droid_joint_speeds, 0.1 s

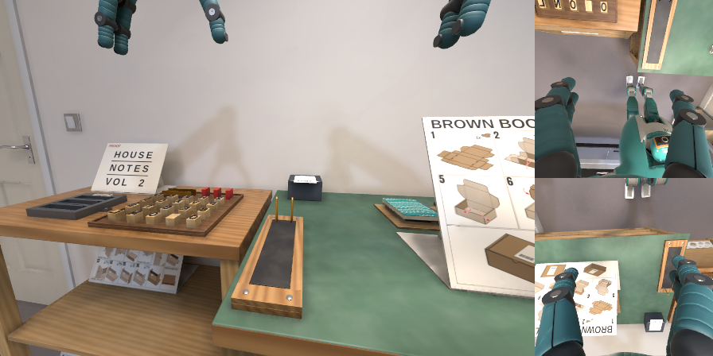R joints 104 64 -52 104 112 -112 -19, 404 -174 1168, 0 0 -100, 0 100 0, 126, tips 0 -75 146, 12 74 147, -12 74 147. L joints 112 61 -61 84 -71 114 -35, 470 196 1207, 0 0 -100, 0 -100 0, 126, tips 0 75 145, 12 -74 147, -12 -74 147. Torso joints 473. Base. Head 10 12. Camera 200 16 1080, 97 16 -20, 17 -99 0

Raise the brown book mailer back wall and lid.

[0.00, -0.01, -0.01, -0.02, -0.01, 0.00, -0.01, 0.00, 0.000, 0.000, 0.000, 0.000, 0.000, 0.000, 0.000, 0.000, 0.000, 0.00, -0.01, 0.00, -0.02, -0.01, 0.00, -0.02, 0.00, 0.000, 0.000, 0.000, 0.000, 0.000, 0.000, 0.000, 0.000, 0.000, 0.000, 0.000, -0.038, 0.00, 0.00, 0.00]
